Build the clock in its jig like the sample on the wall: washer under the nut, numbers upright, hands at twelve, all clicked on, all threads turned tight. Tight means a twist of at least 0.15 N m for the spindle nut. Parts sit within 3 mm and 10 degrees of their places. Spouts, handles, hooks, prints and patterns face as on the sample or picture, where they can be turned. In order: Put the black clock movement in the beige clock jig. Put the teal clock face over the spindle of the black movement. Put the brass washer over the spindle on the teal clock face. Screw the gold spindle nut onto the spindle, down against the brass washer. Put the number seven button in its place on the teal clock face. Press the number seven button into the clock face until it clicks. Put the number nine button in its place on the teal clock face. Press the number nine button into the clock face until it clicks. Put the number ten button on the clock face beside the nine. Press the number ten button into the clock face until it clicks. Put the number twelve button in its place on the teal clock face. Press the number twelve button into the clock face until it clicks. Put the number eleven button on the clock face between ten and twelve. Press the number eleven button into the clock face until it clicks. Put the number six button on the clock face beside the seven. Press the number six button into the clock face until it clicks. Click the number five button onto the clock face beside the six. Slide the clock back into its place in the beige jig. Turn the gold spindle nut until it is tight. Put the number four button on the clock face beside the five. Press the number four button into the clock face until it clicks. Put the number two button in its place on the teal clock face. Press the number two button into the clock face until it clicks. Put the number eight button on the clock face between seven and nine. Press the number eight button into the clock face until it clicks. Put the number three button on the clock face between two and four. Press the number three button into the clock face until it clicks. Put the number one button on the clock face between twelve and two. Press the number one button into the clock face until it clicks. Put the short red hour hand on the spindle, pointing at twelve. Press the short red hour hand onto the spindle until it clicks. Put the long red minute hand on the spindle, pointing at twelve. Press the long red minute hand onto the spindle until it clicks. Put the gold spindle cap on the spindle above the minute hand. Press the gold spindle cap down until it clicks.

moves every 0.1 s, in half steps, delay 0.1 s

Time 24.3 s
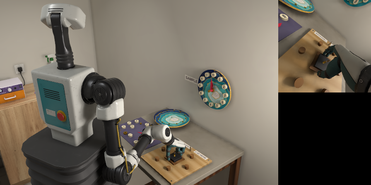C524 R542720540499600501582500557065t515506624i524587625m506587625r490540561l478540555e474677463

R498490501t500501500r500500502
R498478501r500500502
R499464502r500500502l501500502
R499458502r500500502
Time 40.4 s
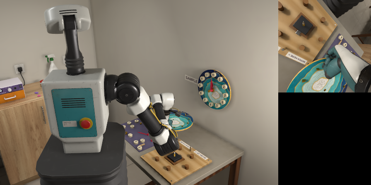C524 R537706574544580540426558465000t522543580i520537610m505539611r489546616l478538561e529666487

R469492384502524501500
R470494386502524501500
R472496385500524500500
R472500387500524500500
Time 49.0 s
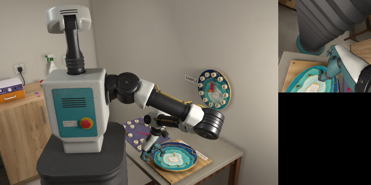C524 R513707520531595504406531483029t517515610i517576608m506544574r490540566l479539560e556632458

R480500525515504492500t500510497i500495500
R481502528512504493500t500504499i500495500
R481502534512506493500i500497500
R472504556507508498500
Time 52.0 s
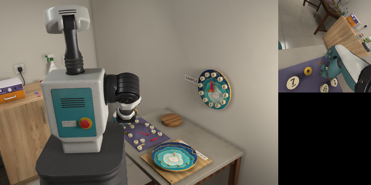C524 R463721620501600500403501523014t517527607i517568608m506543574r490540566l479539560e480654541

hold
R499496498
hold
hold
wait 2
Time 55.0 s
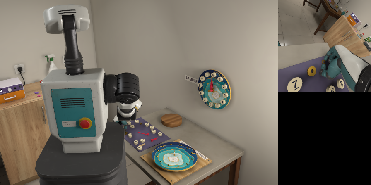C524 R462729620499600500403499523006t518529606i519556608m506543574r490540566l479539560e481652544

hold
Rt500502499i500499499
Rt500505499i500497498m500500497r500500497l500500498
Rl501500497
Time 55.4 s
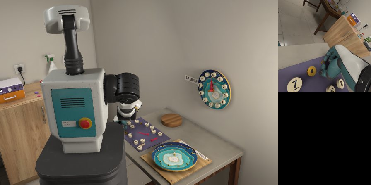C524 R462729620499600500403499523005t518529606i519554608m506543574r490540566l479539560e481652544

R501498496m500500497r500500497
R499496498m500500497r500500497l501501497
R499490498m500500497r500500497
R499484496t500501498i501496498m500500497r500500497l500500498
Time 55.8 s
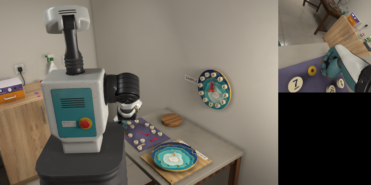C524 R463728619499600500403499523003t518531607i519555608m506544570r490540562l479540556e481652543

R502472492t500500499i501497498m500500497r500501498l500500498
R508462486500498500500
R531462468500492500500m500501500
R555468444500486500500m500500501l500500501
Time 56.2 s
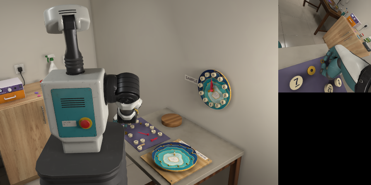C524 R464723618499600500402499522004t518531606i519555608m506544567r490541560l479540554e482657538

R575476425500480500500
R583480414500478500500
R586480411500478500500t500502499i501496498
R588480410500476500500t500503499i501495498m500500499l500500499
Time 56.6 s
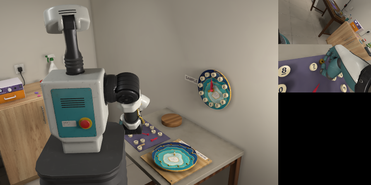C524 R479719603500600501400499509004t518531607i519555608m506544568r490541560l478540555e493667525

R588480410498476499500t500503498m500501498r499501499l500501498
R589482408498476499500r499501498
R589482408498478499500m500501498
R588482410500478500500
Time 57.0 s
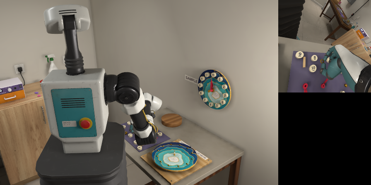C524 R497715585500600501400500493003t518532607i519555609m506545566r490542558l478541553e511670511

R588480412499478502500
R588480412498476501500
R588480410498476499500
R586482411498478499500
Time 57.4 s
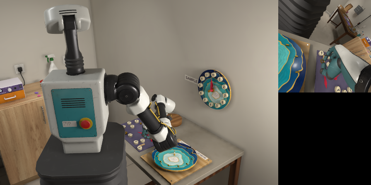C524 R515712567500600501403500477003t518532606i519555609m506545565r490542558l478541553e533663496

R585482413500478500500
R585482413500478500500
R579484420500480500500t499501499i500495497
R569490431498484499500i500496497m500499501r500500501l501500501
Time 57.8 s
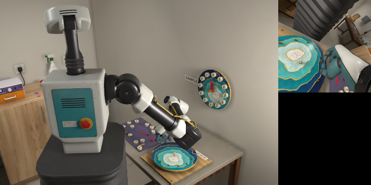C524 R532709549500600501407500463003t518532606i519555609m506545565r490542558l478541553e553644483

R548502452498488499500m500499502l501499501
R530512469499492502500i501495497r500500502
R513512485t500501499m500500502l500499501
hold
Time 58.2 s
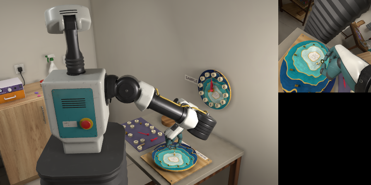C524 R541710540499600501410499456003t517531607i519555608m506544567r490542559l479540554e559636480

hold
R498498501499500498500
hold
hold
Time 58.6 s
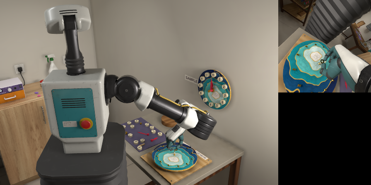C524 R541711540500600500410500456003t518531607i519555608m506544568r490542560l478540554e558636480

hold
hold
hold
R498496501
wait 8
R492498506
R486502510
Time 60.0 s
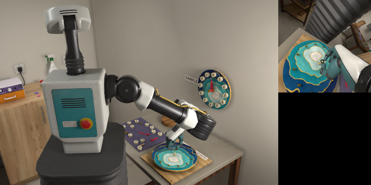C524 R541710540500600500410500456003t518531607i519555608m506544568r490542560l478540554e558637480

R487508509
R493514502
R498520501
R500526500
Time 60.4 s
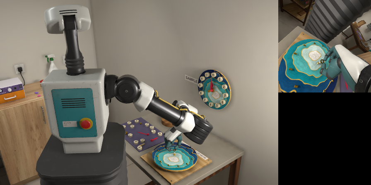C524 R540713542500600500410500456003t518531607i519555608m506544568r490542560l478540554e554643481

R498526499
R498522499
R498516501
R498514501
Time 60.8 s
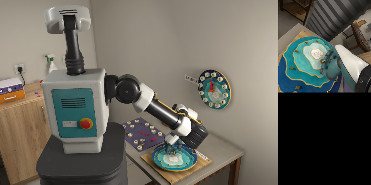C524 R540719542500600500410500456003t518531607i519555608m506544568r490542560l478540554e551648481

hold
hold
R498498499
hold
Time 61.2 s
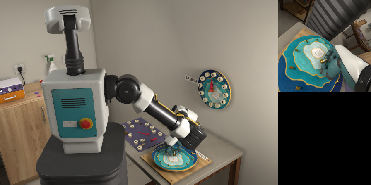C524 R540720542500600500410500456003t518531607i519555608m506544568r490542560l478540554e550649481

Ri500497498
Rt500501499i500498499
R498496499t500501500i501500500
R498494501t500498500i500502500
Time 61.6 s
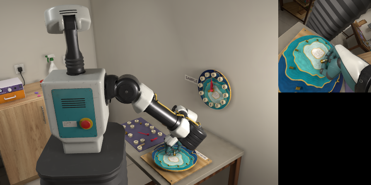C524 R540720542500600500410500456003t518531607i519555608m506544568r490542560l478540554e550649481

R498492501t500495501i500505500
R498486501t499489500i498515500m500500502r500499502l500500501
R498478499i498516499m500500504r500499503l501499502
R498468499t499495499i498512499m500500505r500498503l501499503
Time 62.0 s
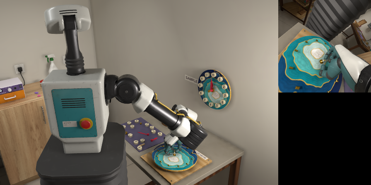C524 R540718542500600500410500456019t517522607i518567608m506544569r490541562l478540555e551647481

R498458499m500500504r500499503l501499503
R494456505r500500502
R486462512500502500500t500501500m500500502r500500502l500500502
R467474532499506502500r500500502
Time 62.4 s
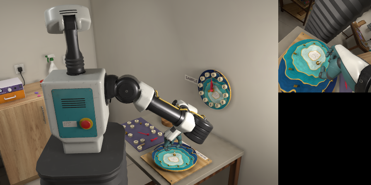C524 R539710542500600500410500456022t517521607i517573607m506544574r490540565l479539558e556640481

R443488556499512502500
R423502575500516500500
R408508589501520498500
R402512594501520498500
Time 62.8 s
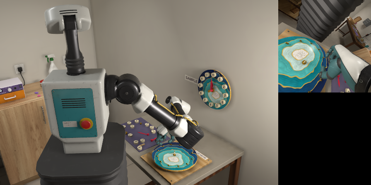C524 R525710556499600500406500465022t517522607i517573607m506544574r490540566l478539559e542656490

R402512594500520500500
R402514594500522500500
R404512594500522500500
R405512592501520498500
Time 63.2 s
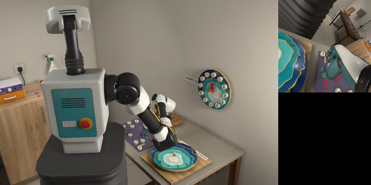C524 R506713575499600499402499480021t517522607i517573607m506544574r490540566l478539559e519668506

R405512592502520499500
R403512592502520499500
R403512592500522500500
R409512587500520500500
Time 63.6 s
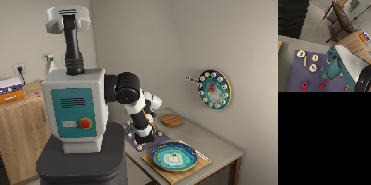C524 R487716594499600499400499494021t517522607i517573607m506544574r490540566l478539559e498668522

R414512583502518499500
R430512566502516499500
R451516546502512499500
R473514525
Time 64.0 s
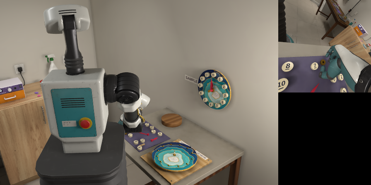C524 R473720608500600499400500505021t517522607i517573607m506544574r490540566l478539559e487661533

R489506509
hold
hold
hold
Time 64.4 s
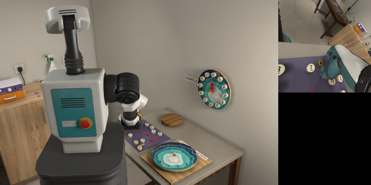C524 R472721609500600500400500505021t517522607i517573607m506544574r490540566l478539559e486660535

hold
hold
hold
R499498496
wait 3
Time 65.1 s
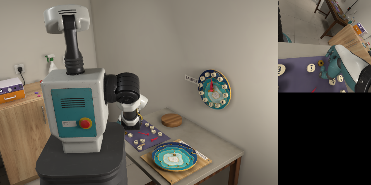C524 R472721609500600500400500505021t517522607i517573607m506544574r490540566l478539559e486661534

R501512498500502500500
R503528497
R502536494
R501534496
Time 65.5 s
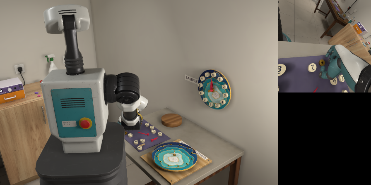C524 R473725609500600500400500506021t517522607i517573607m506544574r490540566l478539559e486660535

R499520498
R498506499
hold
Ri500500501
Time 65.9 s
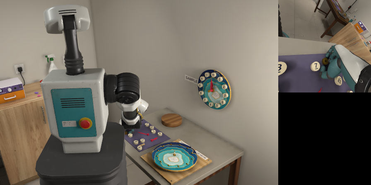C524 R473729609500600500400500506021t517522606i517572607m506544574r490540566l478539559e486660536

hold
Rt500505500i500495501
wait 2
Ri501495500
Rt500501500i500495500
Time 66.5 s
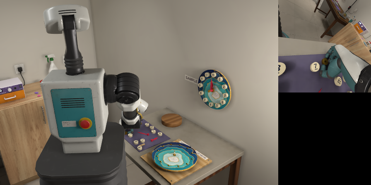C524 R472728609500600500400500506015t517526607i517569608m506544574r490540566l478539559e486660536

Rt500497500i501495500
Rt500496500i501495500
Ri501495500
Ri500495500
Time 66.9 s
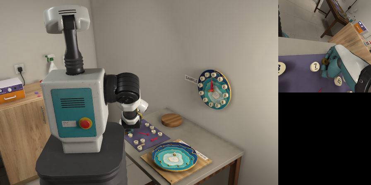C524 R472729609500600500400500506014t517524606i518563607m506544574r490540566l478539559e486660536

Ri500496500
Ri500495500
Rt500502499i500499499
Rt501507498i501495497m500500497r500500498l501501498
Rt501512496i502492495r500500497
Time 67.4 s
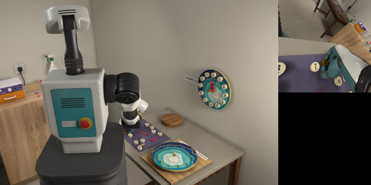C524 R472729609500600500400500506013t517524606i518560607m506544574r490540566l478539559e486660536

R499492496i502490495m500500497l501501497
R499480498t500510496i502487494m500500497r500500497
R497468497m500500497r500500497l500500498
R498460499m500500497l500500498
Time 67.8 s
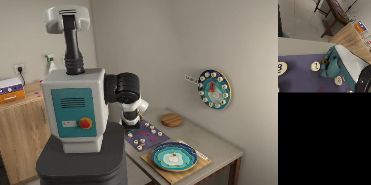C524 R473727609500600500400500506010t518528607i518562608m507544570r490540562l479540556e487660535

R497468497m500500497r500500497l500500498
hold
R499494498m500500497r500501497l500501498
hold
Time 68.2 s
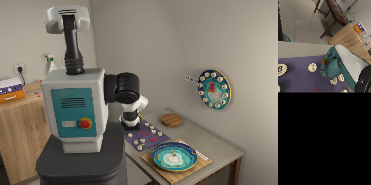C524 R473722609500600500400500506010t518528607i518562608m507544567r490540559l479540554e486661534

Rm500500497r500501498l500501498
R498496499 B500500499
B501504493
Rm500501499r500501499l500501499 B501510480
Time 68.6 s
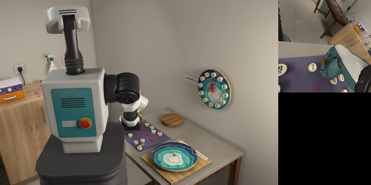C524 R473722609500600500400500506010t518528607i518562608m507544564r490541557l478541552e486661534

B502516466
B504522454
Rt499509495r499501499 B505527443
B506530435
